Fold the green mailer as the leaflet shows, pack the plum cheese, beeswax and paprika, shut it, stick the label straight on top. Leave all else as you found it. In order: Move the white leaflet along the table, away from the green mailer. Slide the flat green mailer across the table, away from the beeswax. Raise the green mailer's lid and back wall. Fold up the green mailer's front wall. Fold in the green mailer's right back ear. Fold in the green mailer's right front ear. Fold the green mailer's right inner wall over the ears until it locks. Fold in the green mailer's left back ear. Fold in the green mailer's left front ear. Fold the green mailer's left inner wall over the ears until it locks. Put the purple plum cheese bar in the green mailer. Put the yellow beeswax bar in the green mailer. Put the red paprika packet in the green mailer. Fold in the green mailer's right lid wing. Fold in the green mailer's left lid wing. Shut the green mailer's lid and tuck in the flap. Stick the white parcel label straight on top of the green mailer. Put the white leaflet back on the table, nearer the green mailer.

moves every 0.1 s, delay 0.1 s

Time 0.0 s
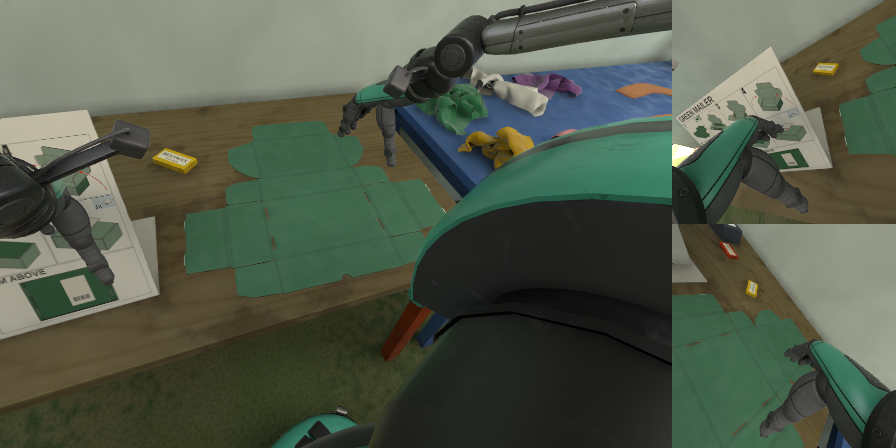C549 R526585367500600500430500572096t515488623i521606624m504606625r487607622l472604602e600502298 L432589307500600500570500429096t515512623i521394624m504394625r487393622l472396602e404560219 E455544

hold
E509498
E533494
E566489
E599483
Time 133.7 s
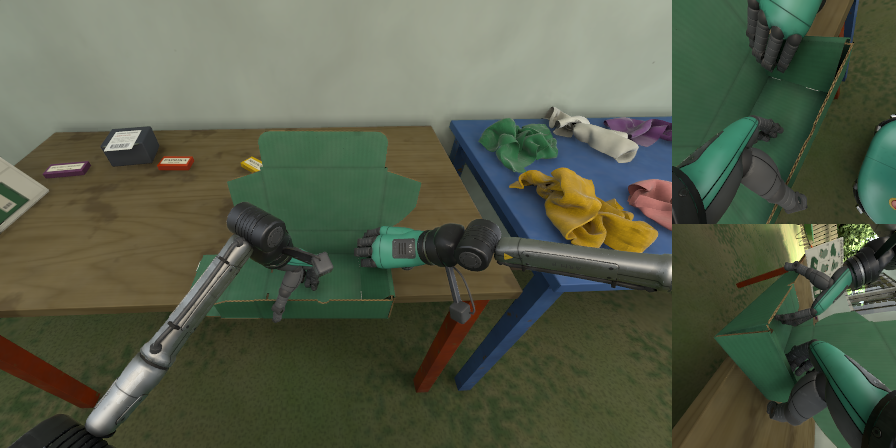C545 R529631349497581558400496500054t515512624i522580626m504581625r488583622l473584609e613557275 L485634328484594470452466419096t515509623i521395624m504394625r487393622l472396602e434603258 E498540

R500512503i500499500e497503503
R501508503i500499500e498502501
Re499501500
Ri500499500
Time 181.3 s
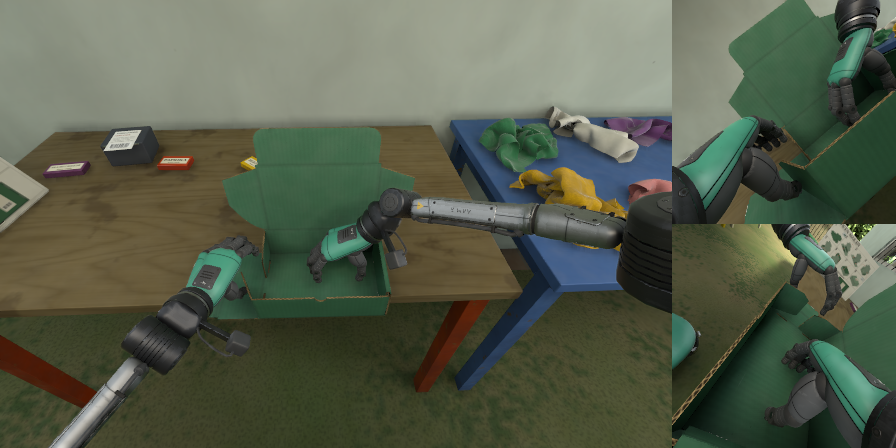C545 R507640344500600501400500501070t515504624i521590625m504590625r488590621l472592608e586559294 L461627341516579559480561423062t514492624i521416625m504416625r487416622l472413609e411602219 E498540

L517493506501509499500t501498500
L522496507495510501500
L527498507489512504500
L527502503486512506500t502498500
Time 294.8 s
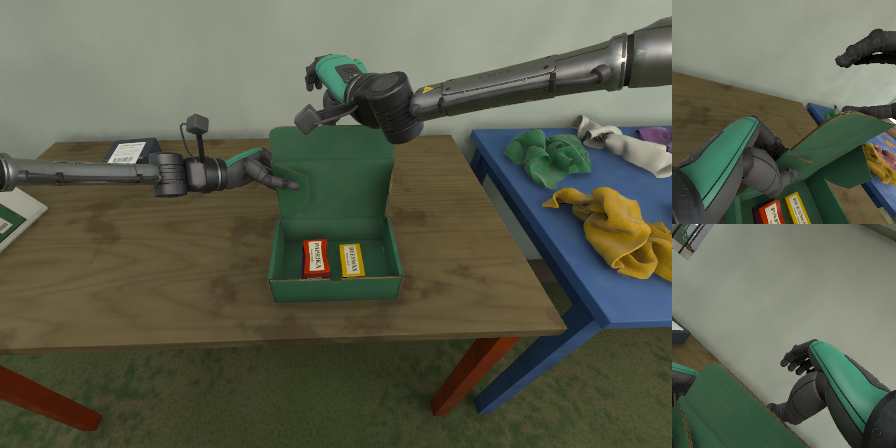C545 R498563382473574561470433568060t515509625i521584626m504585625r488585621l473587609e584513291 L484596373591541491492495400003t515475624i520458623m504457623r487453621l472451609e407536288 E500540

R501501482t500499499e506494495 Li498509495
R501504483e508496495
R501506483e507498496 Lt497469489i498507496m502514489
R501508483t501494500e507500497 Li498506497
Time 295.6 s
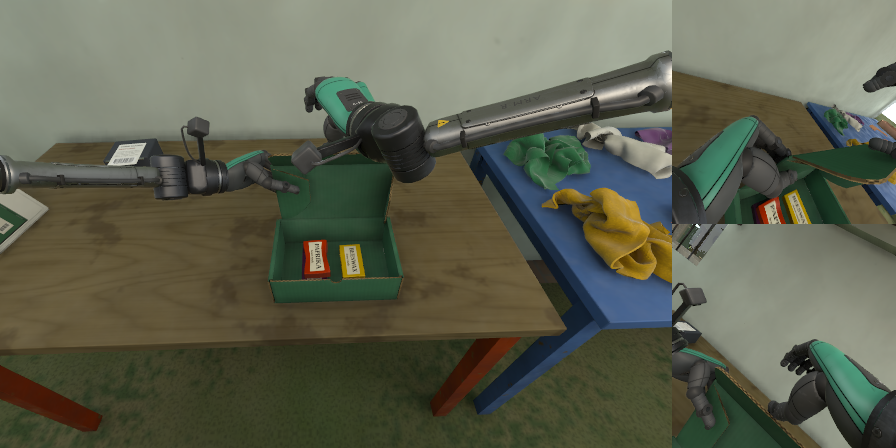C545 R498567367473574561470433568057t514512624i521584626m504585625r488585621l473587609e589512289 L484596372591541491492495400004t514477624i521459622m504457622r487453621l472451609e407536288 E500540

R500520495t502492499 Li500506497
R500523498
R500523501 L501508502499499501500
R500523504t503491500 L501508502
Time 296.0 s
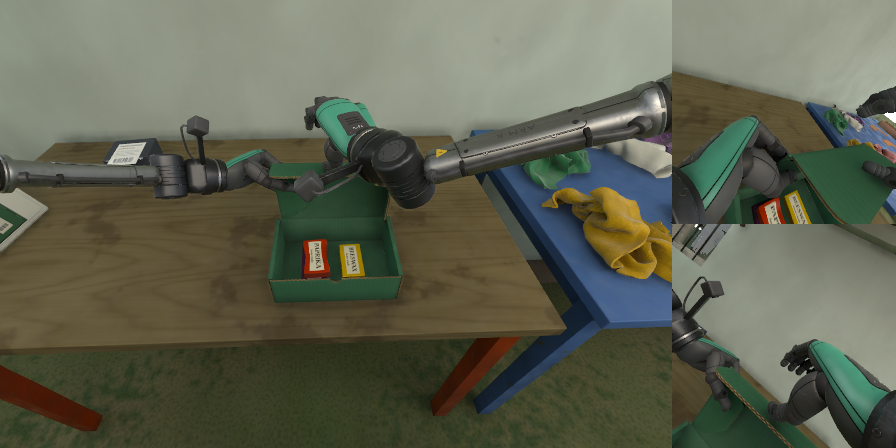C545 R498573363472574561470433567057t514512624i521584626m504585625r488585621l473587609e590516290 L484596373591541491492496400004t514476624i518459622m504457622r487453621l472451609e406536288 E500540

R500521506t502490501
R499518506 L501508500501500501500
R500514504t502490501 L501507499503500501500
R500510500e500510502 L501507493507502501500t498469489i501508496m502515489
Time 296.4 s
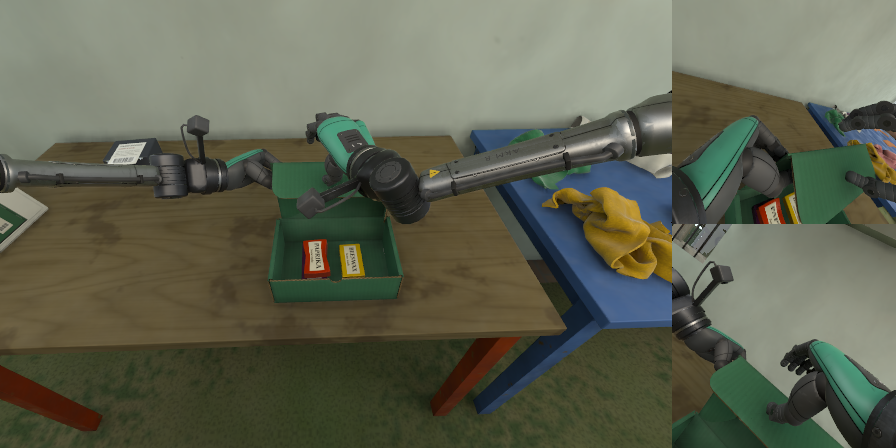C545 R498580364472574561470433568060t515510624i521584626m504585625r488585621l473587609e589521292 L484596373591541491492496400004t514476624i518458622m504456622r487453621l472451609e406536288 E500540

R501511498e504512501 L502506487512503501500
R501512496e503511501 L502506484516504502500
R501514494e503511501 L503506483517505502500t498472490m502517488
R501517492501501500500t498498500 L502507483517506502500
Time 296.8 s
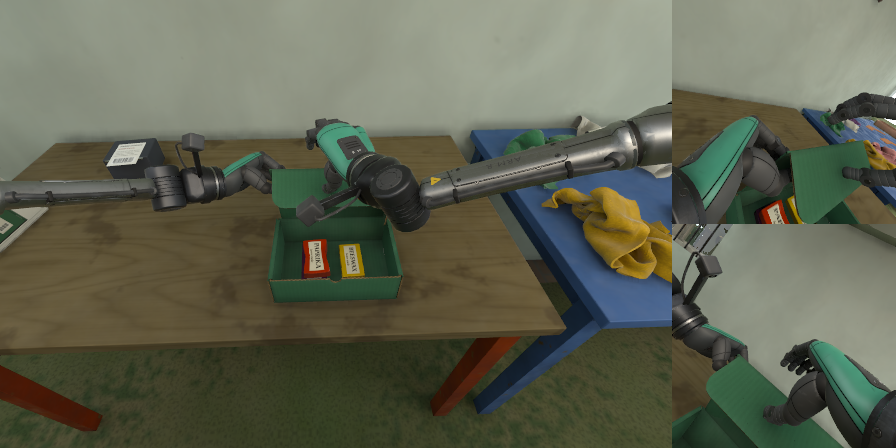C545 R498581361472575560469434568065t518504625i521584626m504585625r488585621l473587609e591523292 L484596368590544495489512401003t514474624i520456623m504455623r487453622l472451609e401542284 E500540

R501520488t497502500 L502508483518506502500
R502521487t496506500 L502509483518506502500
R502521487t496508500 L502509484517506502500
R502521489t495509500e498513503 L501510485516506503500
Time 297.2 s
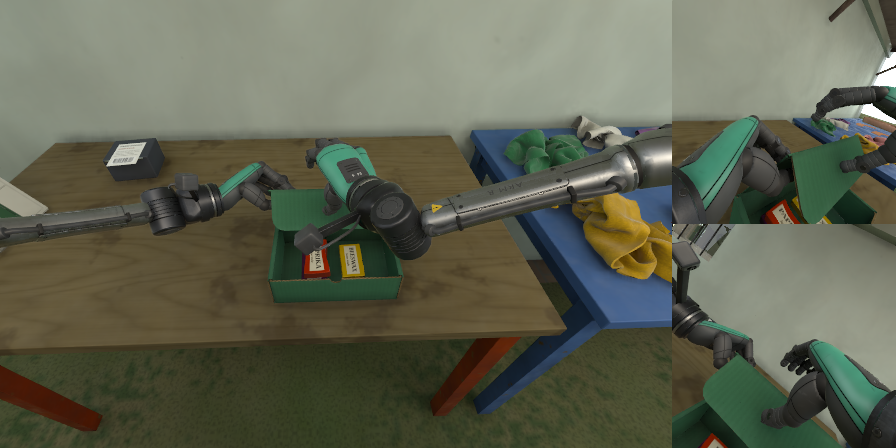C545 R498586354473575560470434569069t519500624i521584626m504585625r488585621l473587609e592526291 L484598361588547501481537409003t515474624i520456623m504455623r487453622l472451609e396550278 E500540

R501520491t495510500 L501510485516506504500
R501520492t494510500e501518502 L501511486515506504500
R501519493t494511500e505524500 L501511487515505503500
R502515497t494512500e504521499 L501509490510504502500
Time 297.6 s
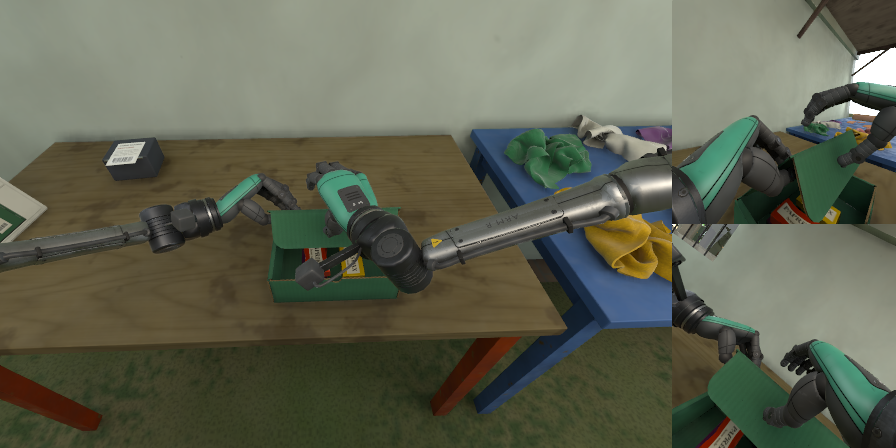C545 R498593347473575560470434569066t517503624i521584626m504585625r488585621l473587609e592531292 L485601356586551506472557422004t515474624i520456623m504456623r487453622l472451609e394555274 E500540

Rt494512500 L500506494504502502500
hold
Rt494512500
R501502505t494512499
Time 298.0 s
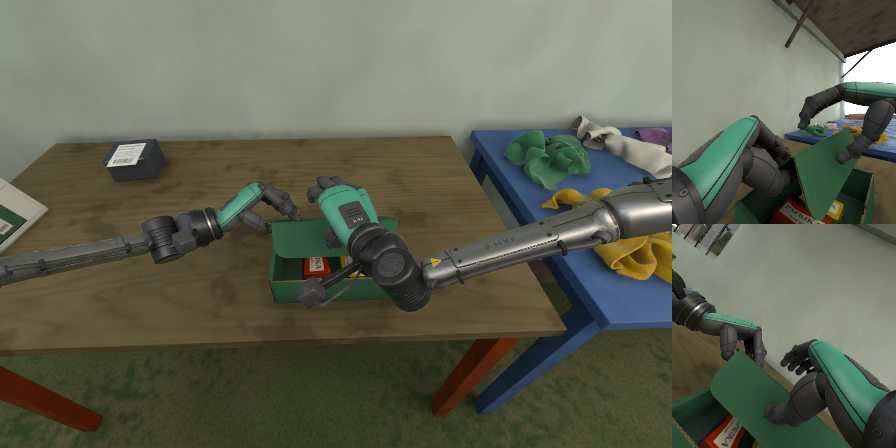C545 R499597345473575560470434569063t516506624i521584626m504585625r488585621l473587609e593536292 L485603354585552510469564429004t515474624i520455624m504456623r487453622l472451609e394558273 E500540

R501506503t494513499 L501506496502503501500
R501511501 L501509492507504503500
R501514500t495513499 L502511490509504504500
R502514500 L502512489510504504500
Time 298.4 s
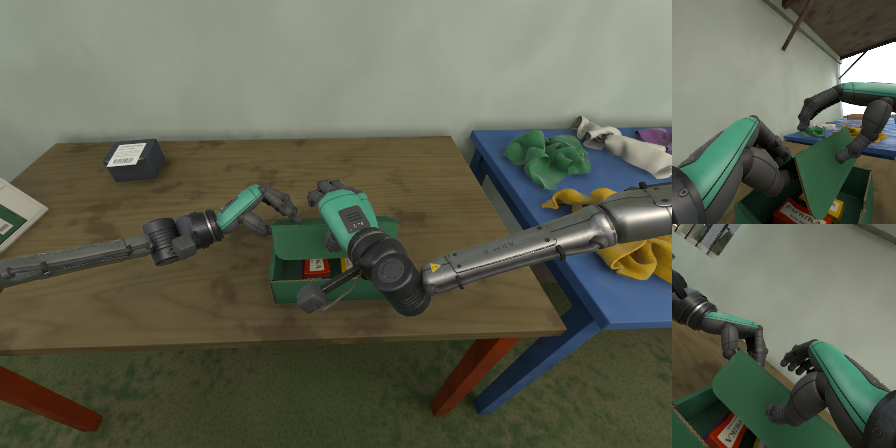C545 R499599344473575560470434569061t515508624i521584626m504585625r488585621l473587609e593538292 L485604353584552512468567433004t515474624i520455624m504456623r487453622l472451609e394559273 E500540

R502515500 L502513489510504505500
R501515501 L502514489511504505500
R501515501t495513500 L501514490511504505500
R501515502e501518498 L501514491510504505500
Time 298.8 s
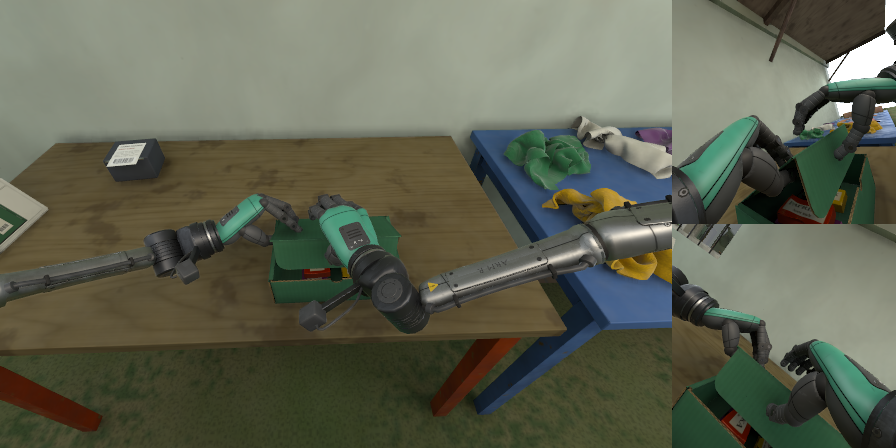C545 R499605341473575560470434569060t515509624i521584626m504585625r488585621l473587609e593542292 L485608350582553519463576447004t515474624i520455624m504455623r487453622l472451609e394562271 E500540

R501515502e502518498 L501514492508503505500
R502515503 L502514492507503504500
R501514503 L502514492507502504500t496472490m502516488
R501511504t496510499 L501512493507502503500
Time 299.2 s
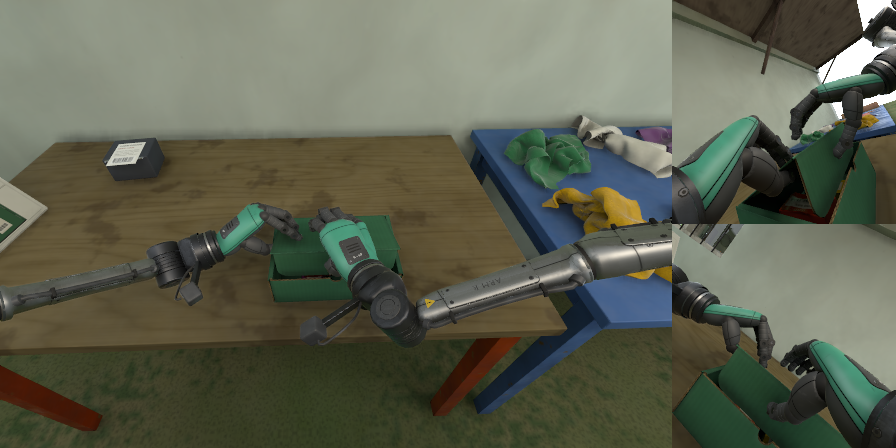C545 R499611339473575560470434569058t515511625i521584626m504585625r488585621l473587609e593548291 L485611348581552526460582460005t515474624i521454624m504455623r487453622l472451609e395565270 E500540

R504508504501502500500 L501511494504502503500
R508503504499505499500t496509499 L502508495502502503500
R514499505495511498500
R520497505492516497500e501495500
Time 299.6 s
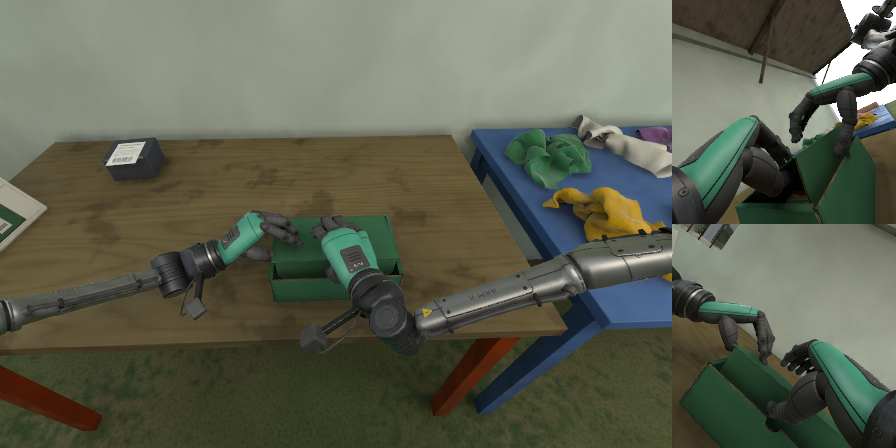C545 R500614339474576560472435571058t516512625i521584626m504585625r488585621l473587609e593550291 L485613346582549531460586468004t515474624i521454624m504455623r487453622l472451609e396568269 E500540

R522497504490517497500t495507499e500493501 L500505498
R519497503489516496500t495506499
R513498502488511495500t496505499
R507499501488505496500
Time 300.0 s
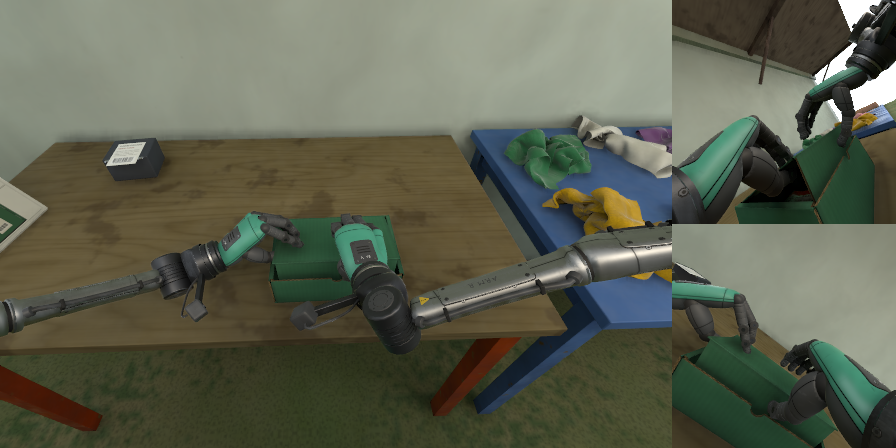C545 R508614339490585552487447584057t514512624i521584626m504585625r488585621l473587609e593548291 L485614346582549531460586469005t515474624i521454624m504455623r487453622l472451609e396568269 E500540

R503502501489502497500t497504500
R500503500489500499500t499501500
R499502500492499500500t500499500
R500501500496499500500t503496500
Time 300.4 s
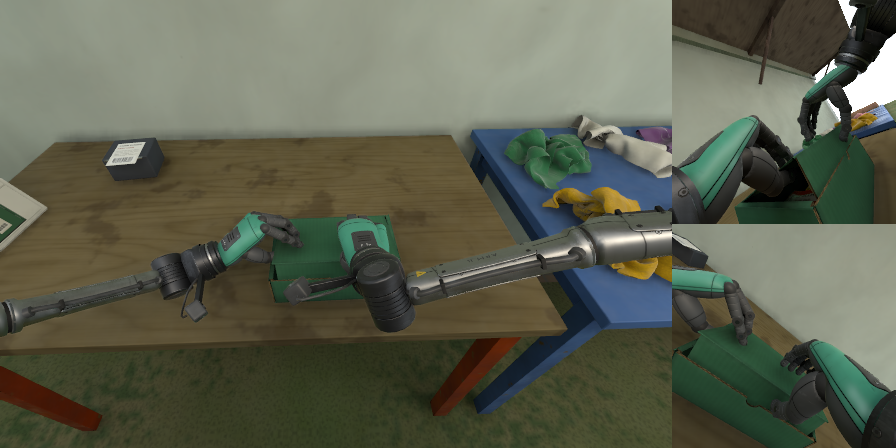C545 R510615338496593537489463592053t511516624i521584626m504585625r488585621l473587609e593546291 L485614346582549531460586469005t515474624i521454624m504455622r487453622l472451609e396568269 E500540

Rt504494500
hold
hold
Lt495472490
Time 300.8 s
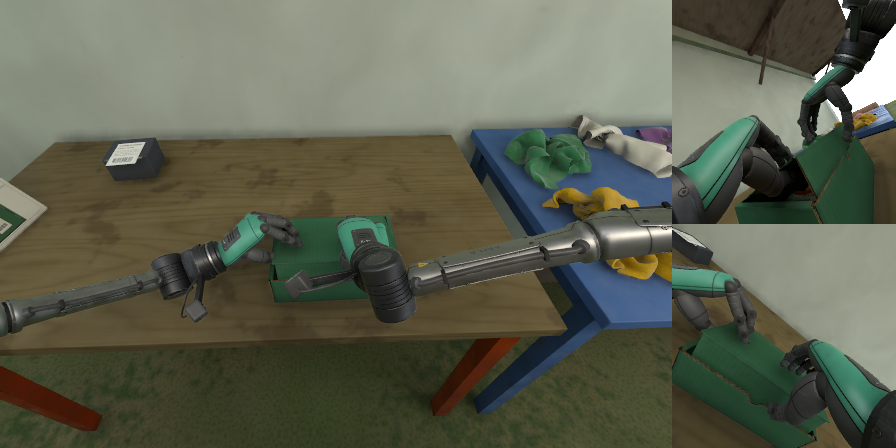C545 R510615338495594534488466593058t514511624i521584626m504585625r488585621l473587609e594545291 L485614346582549531460586469005t515474624i521454624m504455622r487453622l472451609e396568269 E500540

hold
R501499500e498496501
hold
hold
R500503499 L501503499t496476493i499511495m501511493
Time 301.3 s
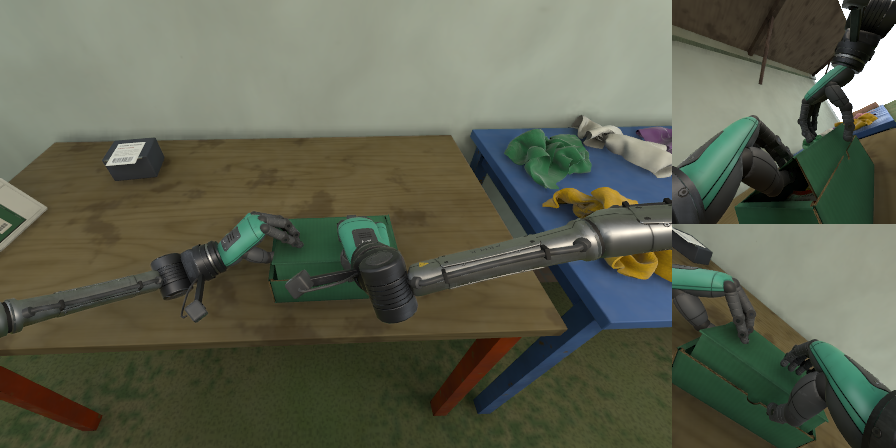C545 R510615338495594534489466593059t515510624i521584626m504585625r488585621l473587609e594544291 L485614346582549531460586469005t515474624i521454624m504455622r487453622l472451609e396568269 E500540

R500505499500499500500 L501501499499501502500t497488497i500505498m501507496
R501505500 L501500500500501501500t500501500i501500500m499500500
L501499500500501501500i501499500m500499500r500499500l500499500
R501501500 L500498501t500501500i500498500m500497500r500498500l500498500
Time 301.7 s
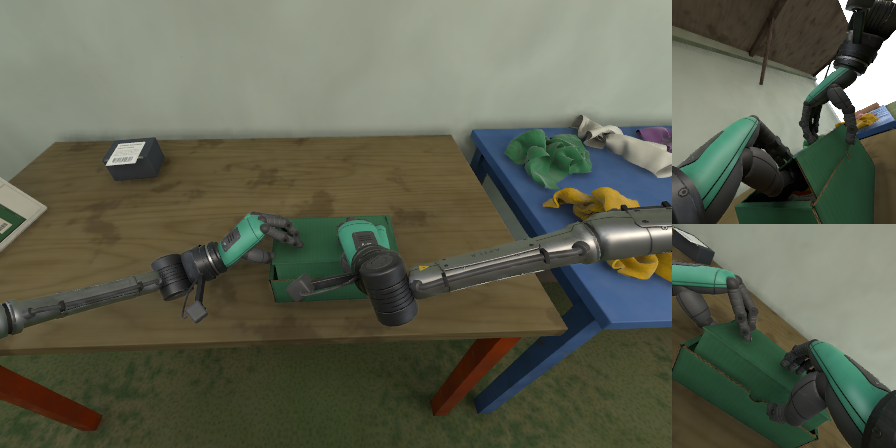C545 R510616337495594534488466593059t515510624i521584626m504585625r488585621l473587609e594545291 L485614346582548531461587469006t515475624i521454624m504455622r487453622l472451609e396569268 E500540

L497498501499500501500t500501499i500497500m500497500r500496500l500497500
L488498500t500502499i500496500m500496500r500495500l500495500e496493499
L478499499t499504500i500484501m500485502r500488500l501490500e493491497
Ri500500499 L470498499i500484501m500484502r500484501l500486500
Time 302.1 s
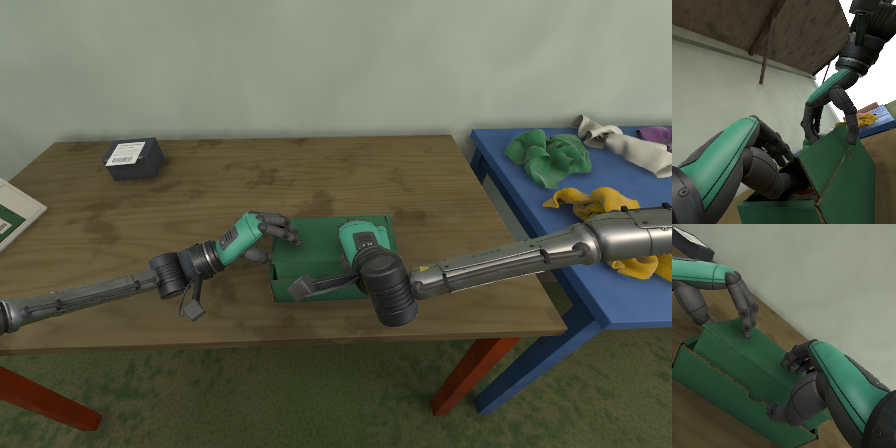C545 R510617337495594534488466593060t515510624i521584626m504585625r488585621l473587609e594545291 L483613346582549531460586468013t516480624i521451624m504452622r487450621l472448609e395567268 E500540

L466499498t499500501i500487501m500486502r500488500l500490500
L467499497t500498500r500493500l500492500
R500501499499500499500 L471499498t500496500l500495500
R500502498496500499500 L475495499t500495500i500499500
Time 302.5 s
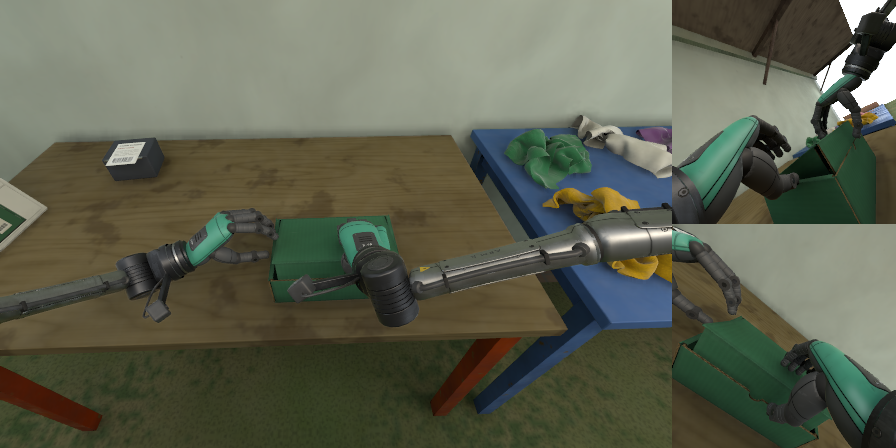C545 R510617337495594534488466593060t515510624i521584625m504585625r488585621l473587609e594545291 L470613346581549531460586468032t515482624i521435625m504435625r487435622l473435609e391564265 E500540

R500504497494500499500 L477491499t500495500
R500505496493500499500m501498500 L479487499t500495500
R500506496493500499500i500499501m501497500 L482484499t500495500
R500506496494499500500m501496500 L487486499t500497500
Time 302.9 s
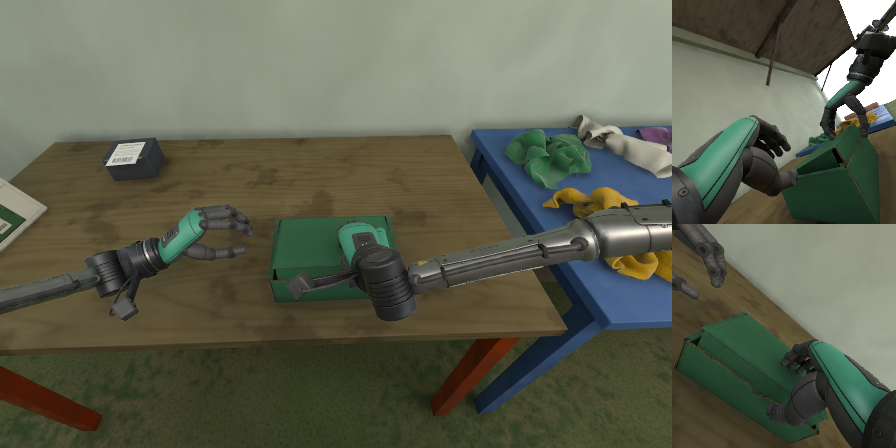C545 R510618336497596527487473595061t515510624i521585625m504587625r488585621l473587609e594545291 L460610345581549531460586468027t515476624i521434625m504434625r487434622l473431609e387561262 E500540

R500506496494499500500 L492490499
R501506496495500499500m500496500 L496495500
R500507496495500499500m500496500
R500508496495500499500
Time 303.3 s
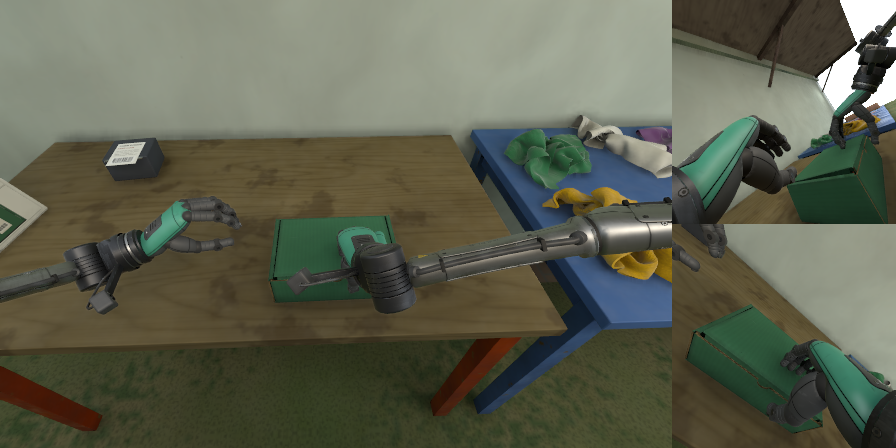C545 R510621334497598519487481597060t515510624i521584626m505585625r488585621l473587609e594545291 L456605345581549531460586468024t515473624i521434625m504434625r487434622l473431609e385558259 E500540

R500508496496500499500
Rm499498500
hold
hold
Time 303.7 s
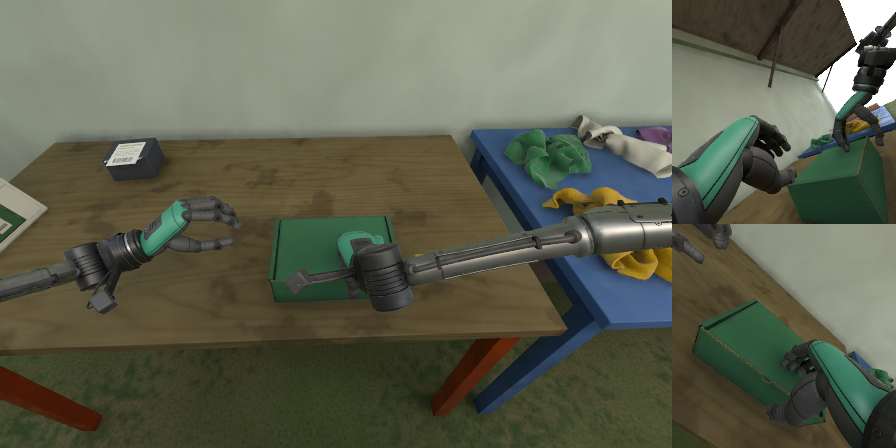C545 R510622333498599515486485598060t515510624i521584626m504585625r488585621l473587609e593545291 L456605345581549531460586468024t515473624i521434625m504434625r487434622l473431609e385558260 E500540

Ri500500499m500496500 L500500500
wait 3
Rm500495501
Ri500500501 L500499500
hold
L500499500
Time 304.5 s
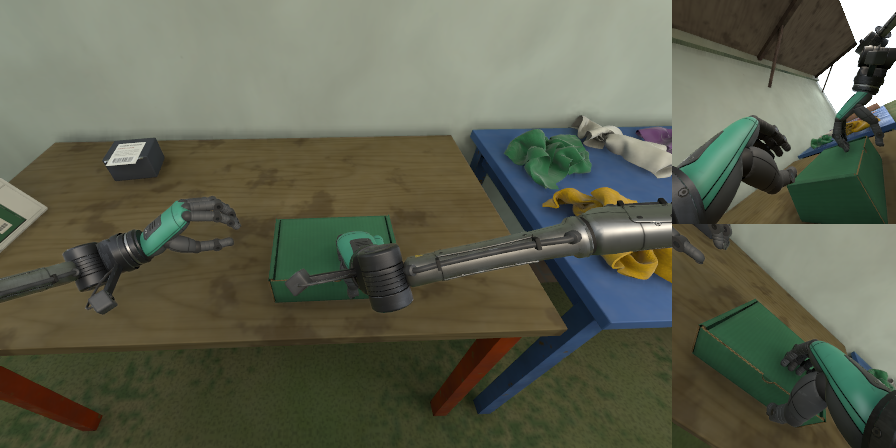C545 R510622333498599515486485598060t515510624i521585625m504585625r488585621l473587609e593545291 L455605345581549531460586468024t515473624i521434625m504434625r487434622l473431609e385558260 E500540

hold
hold
R502495498500501501500t500504500i500498499m500495500r500497500l500497500e501493500 L481500501501491501500m500499500r500499500l500499500
R503485498502501501500t500509501i500493500m500491500r500492500l500491500e505491498 L461501501501483501500
R502477500504500501500t500513501i500489500m500488500r500488500l500487500e507490497 L451501501501478502500
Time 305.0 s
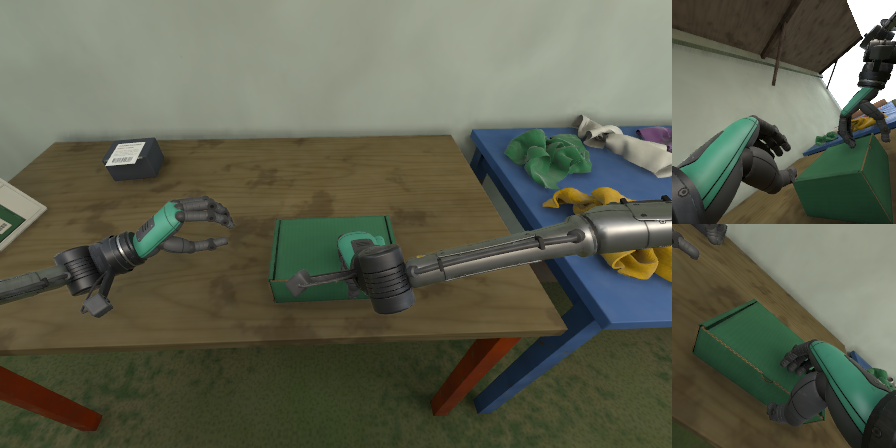C545 R511621332498599516487484598056t515511624i521583625m504581625r488583621l473585609e593544291 L450605345578550538462586465024t515473624i521434625m504434625r487433622l473431609e384557257 E500540

R502477499503500500500t500511500i500488500m500489500r500489500l500489500 L452501501501477502500
R504481500502500500500t500503500i500495500m500495500r500495500l500495500 L453502501502477502500
R505485501501499500500t500500499i500498500r500497500l500497500 L454502502502477502500
R506488501501497500500t500505499i500497499m500498499l500499500 L454502503501477502500
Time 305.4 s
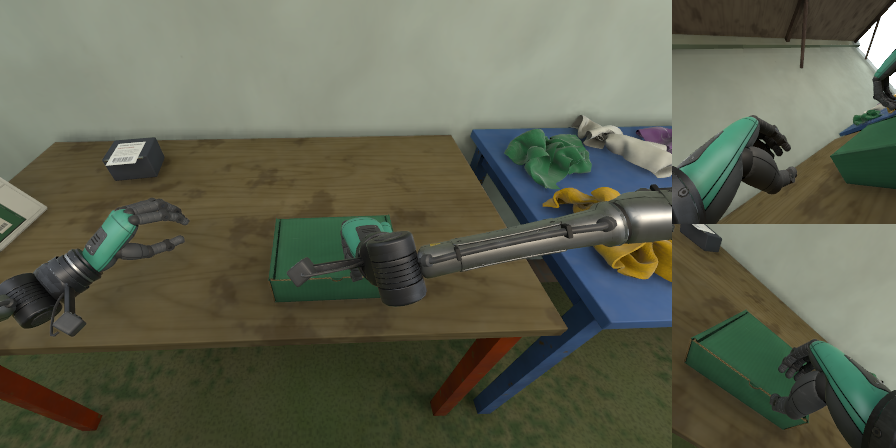C545 R512612332497598520487480597034t515522625i521572625m504570625r488572621l473573609e596540290 L429606347560550562473586457025t515473624i521434625m504433625r487433622l472431609e379553246 E500540

R507490502500495500500t500501500i500497500m500499500 L454501503501476502500
R509492502499491499500t500503500m500499500r500499500 L454501502502476502500
R512493503499487498500t501509498i500494499m500497499 L454501503502476502500
R514494504498483498500t500501500i501500500m500499500e521486483 L455501503501476502500
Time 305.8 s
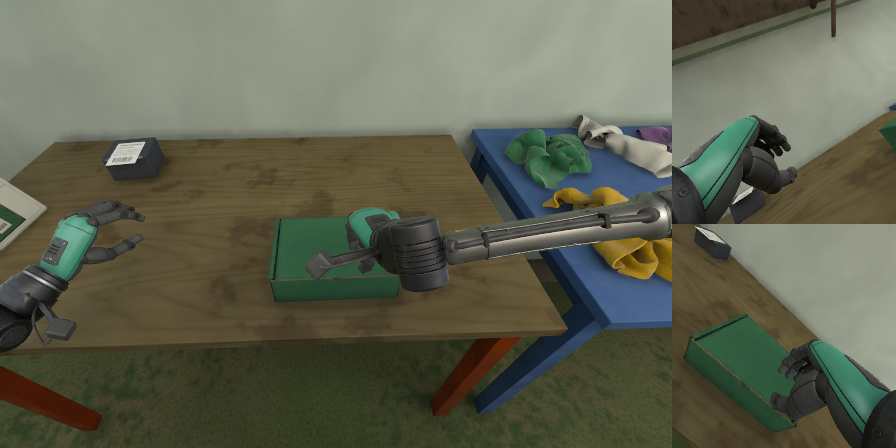C545 R515608333496598519477480595030t515525624i521569625m504569625r488570621l473572609e601537286 L408606349534550580487586451025t515473624i521434625m504433625r487433622l472431609e377550239 E500540

R516494505498479498500i500501500m500501500e522483480 L456502503501476503500
R517495506497476497500m500502501 L458502504501477503500
R517496506497475497500 L460501504502479502500
R516496505496474497500t500499500e510483487 L463501504502481501500
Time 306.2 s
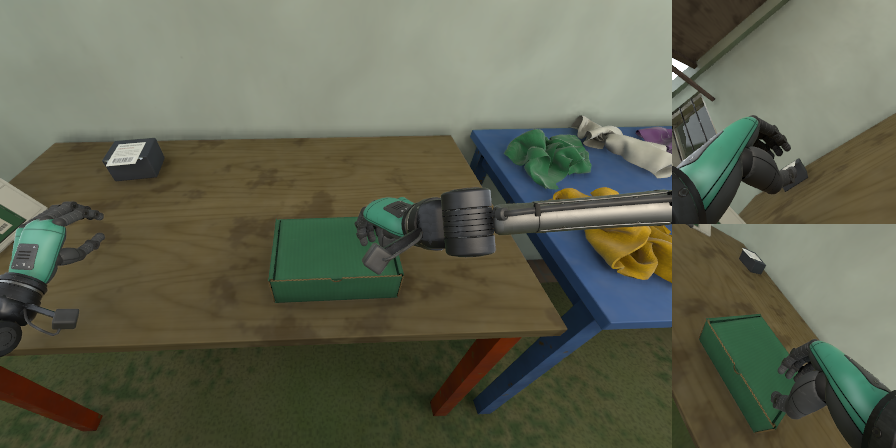C545 R522606335495599514447485584028t515526624i521569625m504570625r488570621l473572609e610531279 L388607351504550587501587450025t515473624i521434625m504433625r487433622l472431609e376549237 E500540

R515497505496474497500t500499500e503481492 L466502504501482501500e501503502
R514497506497477498500e499483497 L471501503501485502500e501502506
R512498506498480498500e499496499 L475501503501487502500
R511498505497481497500e505512498 L476499504501488501500
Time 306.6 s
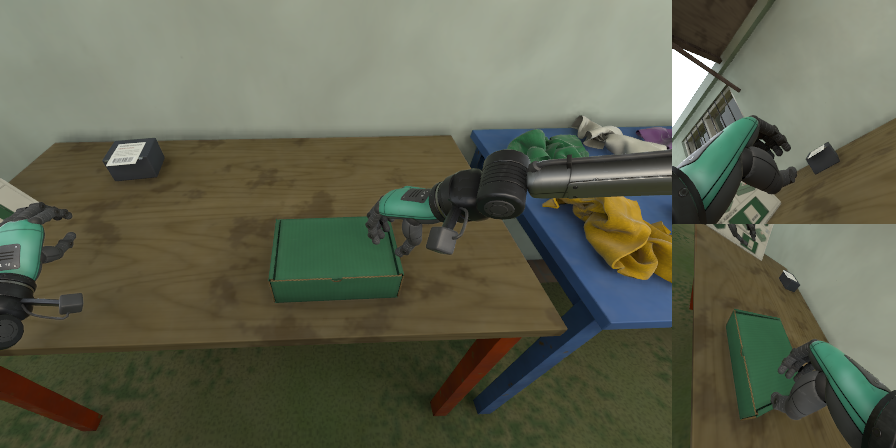C545 R528605337494600508422491561029t515525624i521569625m504570626r488570621l473572609e612524275 L374608352483548586511588453025t515473624i521434625m504433625r487433622l472431609e377550238 E500540

R513499504496478497500e506524499 L474502503500487501500
R513499504496477497500 L474500503501487501500
R508498503498485499500 L483499502501492501500
R502501500499494500500
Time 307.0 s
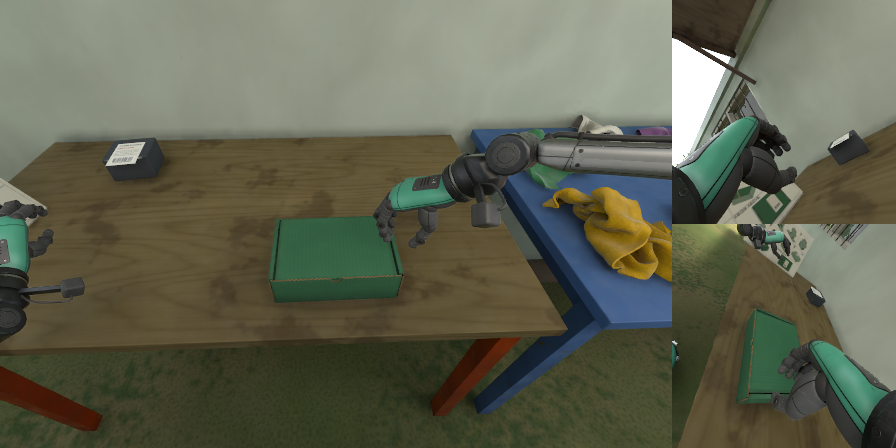C545 R533605339497600502407496536030t515525624i521569625m504570626r488570621l473572609e613531275 L362608353467547582518588457025t515473624i521434625m504433625r487433622l472431609e377551241 E500540

hold
R500500499
hold
hold
B503504497
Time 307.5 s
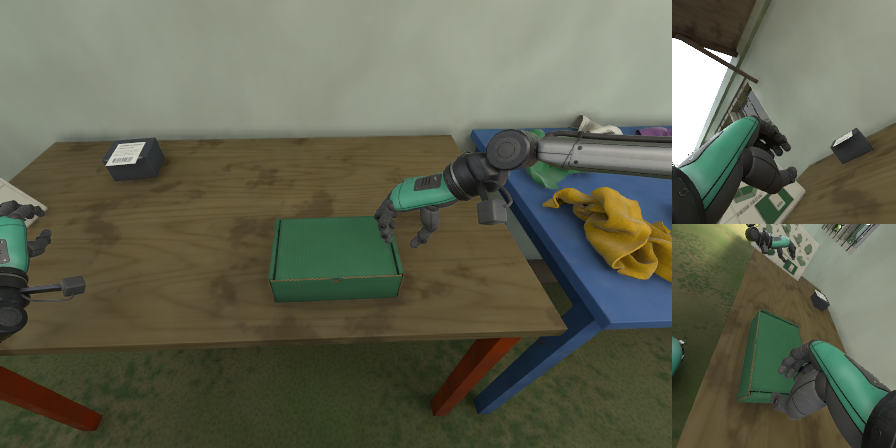C545 R534605339496600501406496534030t515525624i521569625m504570626r488570621l473572609e613532275 L362608353466547582518588457025t515473624i521434625m504433625r487433622l472431609e377552241 E500540

B509513490
B517524480
B525535471
B532543465
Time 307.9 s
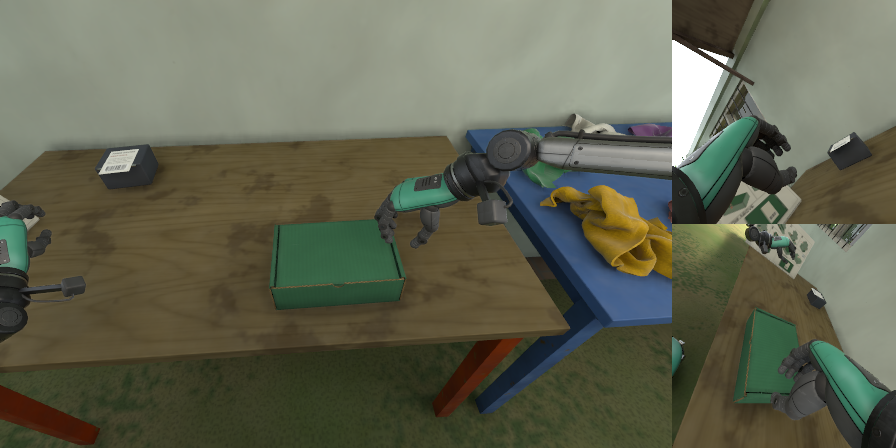C545 R533604340496600502406496534030t515525624i521569625m504570626r488570621l473572609e613532276 L362607354466546582517589457025t515473624i521434625m504433625r487433622l472431609e378552240 E500540

B536548462
B536548460
B534545462
L502498499 B529539467
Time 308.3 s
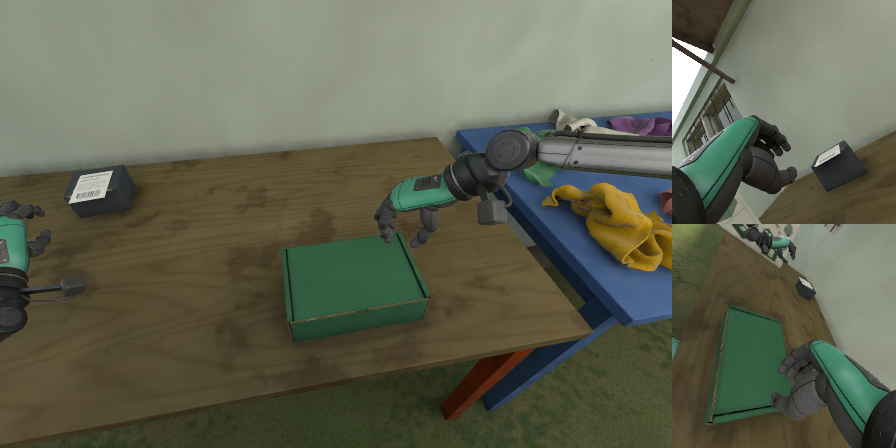C545 R534605339497600501406497534030t515525624i521569625m504570626r488570621l473572609e616532275 L362609353466547582518588457025t515473624i521434625m504433625r487433622l472431609e380552237 E500540

B522530475
B514519484
hold
hold
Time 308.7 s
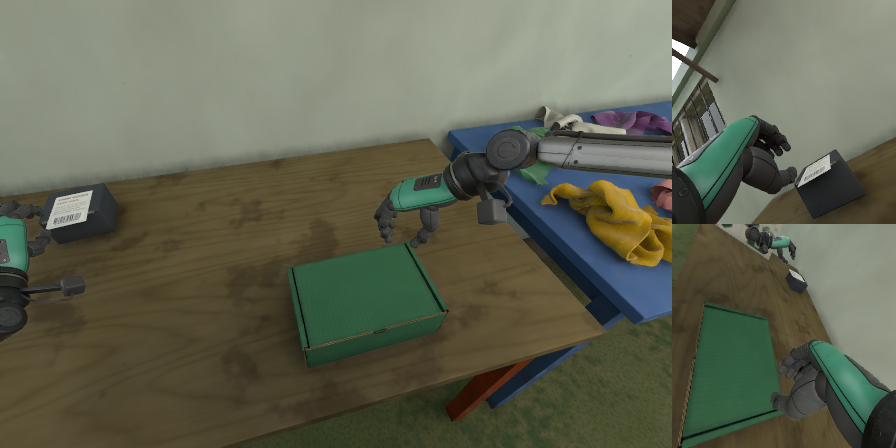C546 R534605339497600501406497534030t515525624i521569625m504570626r488570621l473572609e615532274 L362609353467547582518588457025t515473624i521434625m504433625r487433622l472431609e379552240 E500540

hold
hold
hold
hold
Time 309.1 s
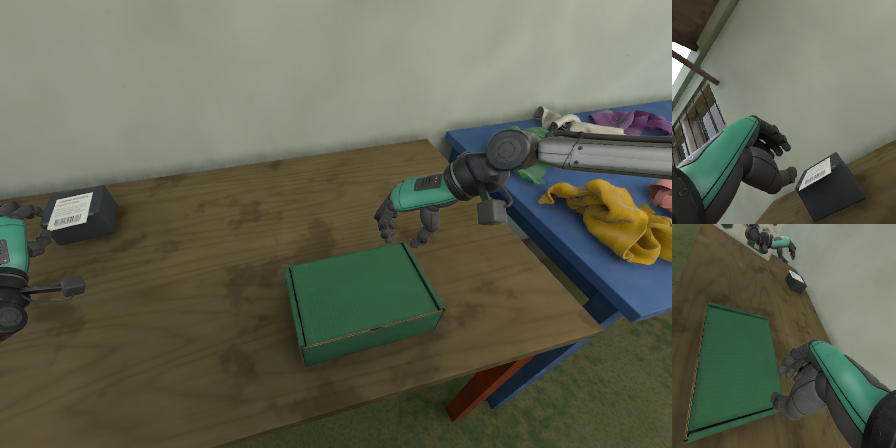C545 R533605339496600501406496534030t515525624i521569625m504570626r488570621l473572609e613532275 L362608353466546582518589457025t515473624i521434625m504433625r487433622l472431609e377552242 E500540

hold
R501499499
hold
hold
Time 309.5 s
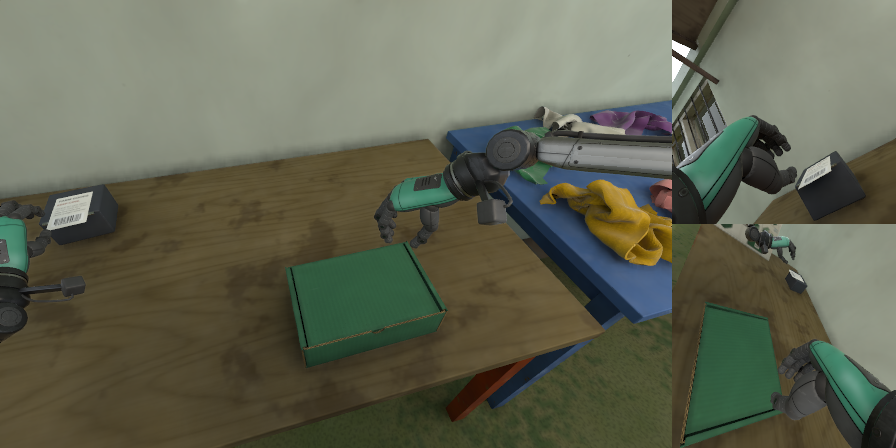C545 R534605339497600501406496534030t515525624i521569625m504570626r488570621l473572609e613532275 L362608353466547582518588457025t515473624i521434625m504433625r487433622l472431609e377552241 E500540

L499502501
L499513503
L498523504
L498526507
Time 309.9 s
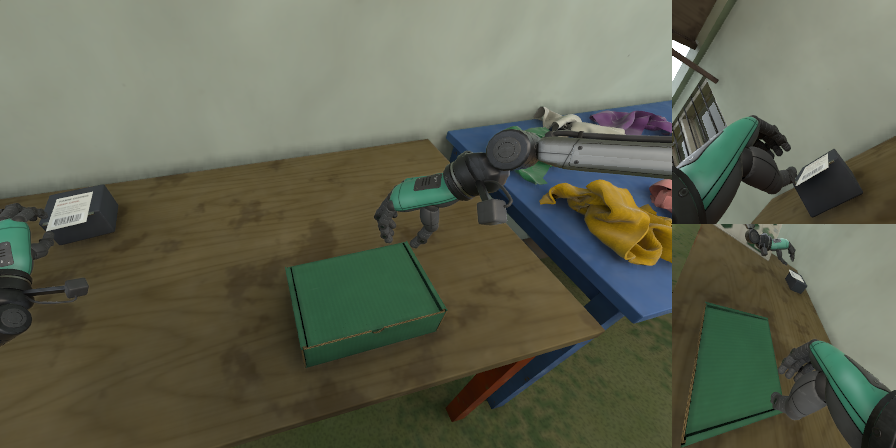C545 R534605339497600501406496534030t515525624i521569625m504570626r488570621l473572609e614532275 L362612354466547582518588457025t515473624i521434625m504433625r487433622l472431609e378553242 E500540

L496522510
L495518513
L493514515
L493510517
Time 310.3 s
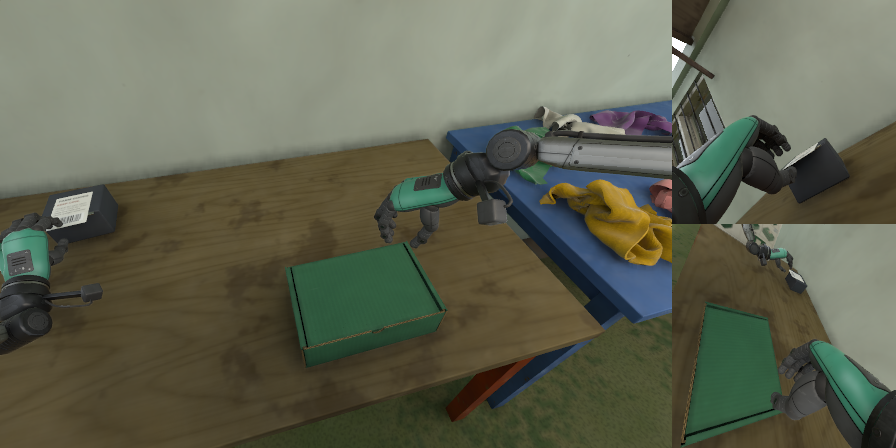C545 R534605339497600501406496534030t515525624i521569625m504570626r488570621l473572609e614532275 L360621359467547582518589457025t515473624i521434625m504433625r487433622l472431609e382561249 E500540

L493505518
L493502517
L494501515
L495500513
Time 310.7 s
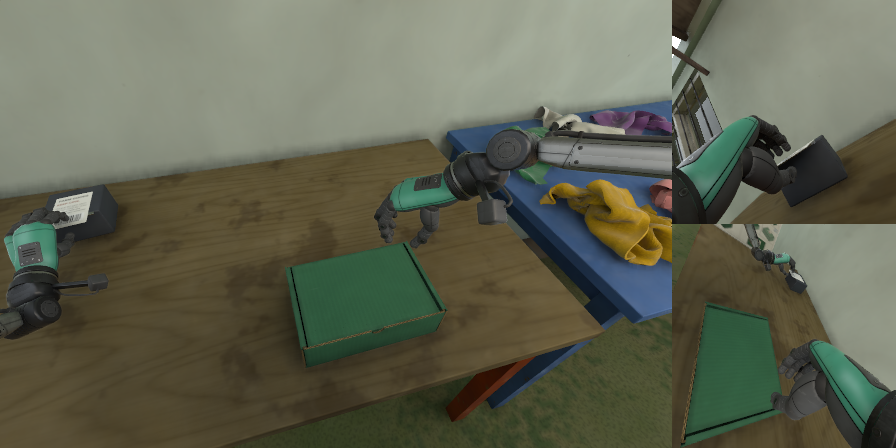C545 R534605339497600501406496534030t515525624i521569625m504570626r488570621l473572609e613532275 L357623366466547582518588457025t515473624i521434625m504433625r487433622l472431609e386566255 E500540

L495499511
L497500507
hold
hold
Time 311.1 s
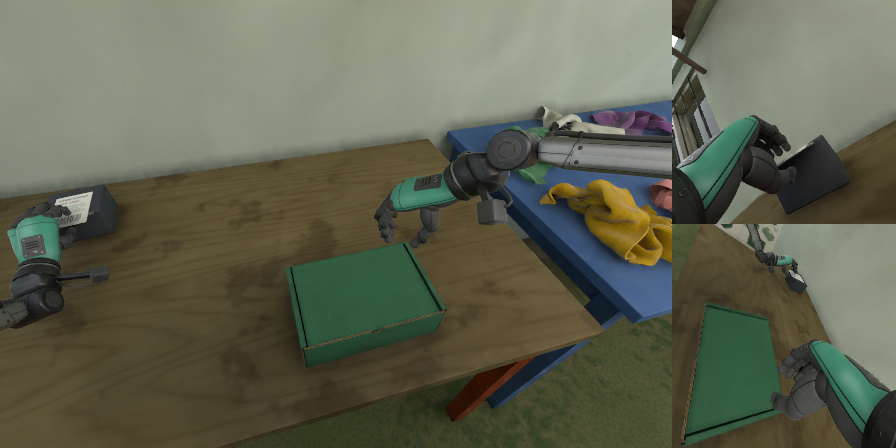C545 R534605339497600501406496534030t515525624i521569625m504570626r488570621l473572609e613532275 L355623370466547582518588457025t515473624i521434625m504433625r487433622l472431609e389569259 E500540

hold
Lt500496500i500505500m500504500r500505500l500505500
hold
Lt500496500i500505500m500504500r500505500l500505500
Lt500496500i500505500m500504500r500505500l500505500
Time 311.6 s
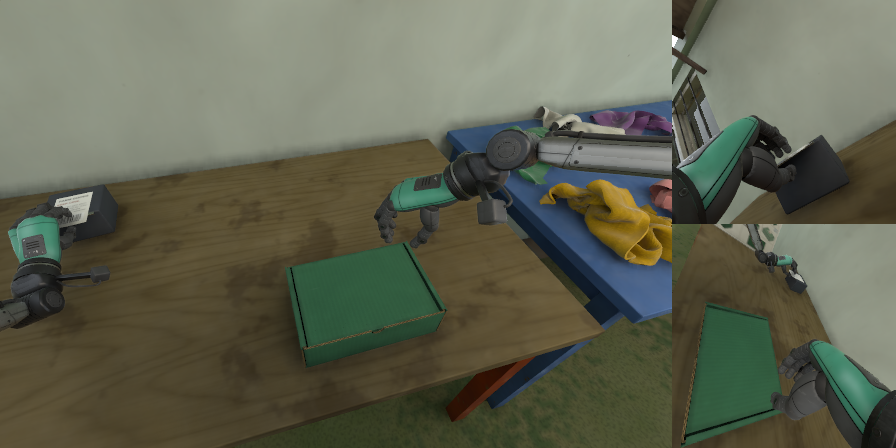C545 R534605339497600501406496534030t515525624i521569625m504570626r488570621l473572609e613532275 L355623370466547582518588457018t515470624i521438625m504437625r487437622l472435609e389569259 E500540

Li500505500m500504500r500505500l500505500
Lt500496500i500505500m500504500r500505500l500505500
Lt500496500i500506500m500504500r500506500l500505500
Lt500496500i500506500m500504500r500506500l500505500
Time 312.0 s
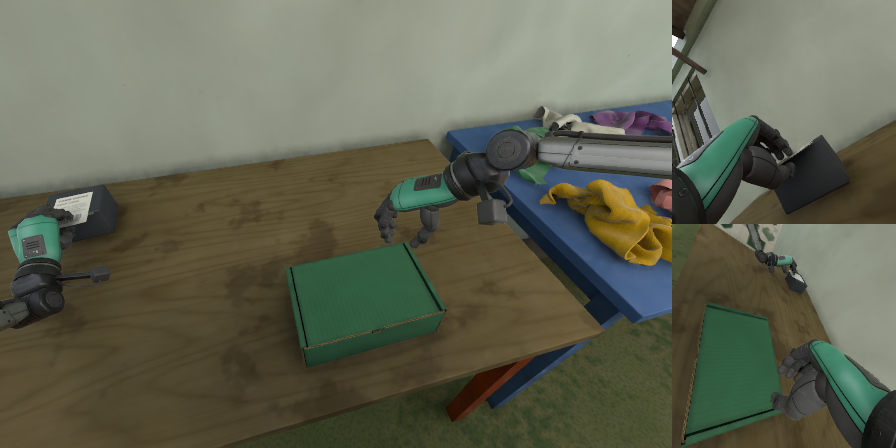C545 R534605339497600501406496534030t515525624i521569625m504570626r488570621l473572609e613532275 L355623370466547582518588457008t515466624i521443626m504441625r487443622l472441609e389569259 E500540

Lt500496500i500500499m500504500r500505500l500505500
Lt500496500m500505500
Lt500496500i500499499m500505500
Lt500498500i500503500m501500500r501502499l500503500
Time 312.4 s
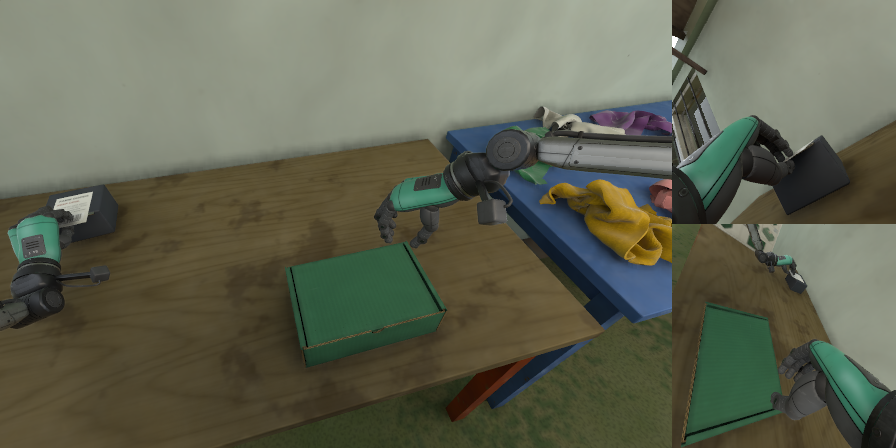C545 R534605339496600501406496534030t515525624i521569625m504570626r488570621l473572609e613532275 L355623370466546582518589457003t515462625i521444625m503445626r487447622l472446609e389569259 E500540

Lt501494497i500505499m501501498r501503499
Lt501490496i499507498m501502498
Lt501489496i499507498m500504498
Lt501491497
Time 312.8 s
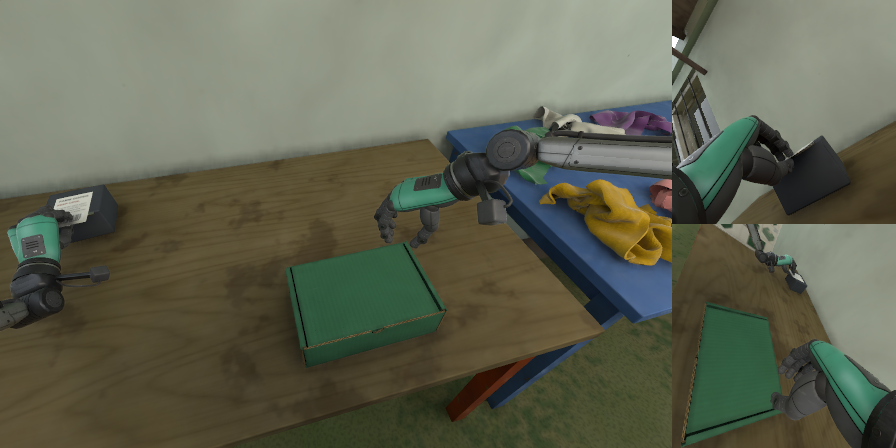C545 R534605339496600501406496534030t515525624i521569625m504570626r488570621l473572609e613532275 L355623370466546582518589457000t516460624i521446625m504445625r487448622l472449609e389569259 E500540

L500501500r500503498
hold
Li500506497
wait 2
L500499499
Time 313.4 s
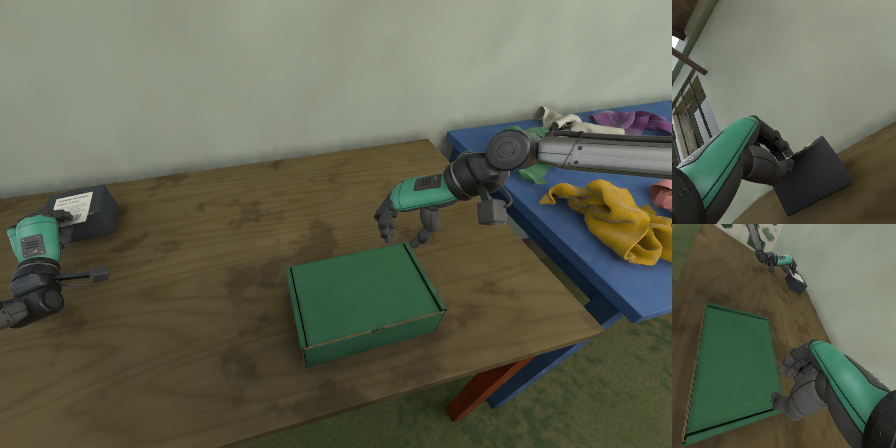C545 R534605339496600501406496534030t515525624i521569625m504570626r488570621l473572609e613532275 L355623370466546582518589457000t515460623i521446625m504446625r487448622l472449609e389569259 E500540

L501496499499500499500
L501493497
L502489496
L502487494
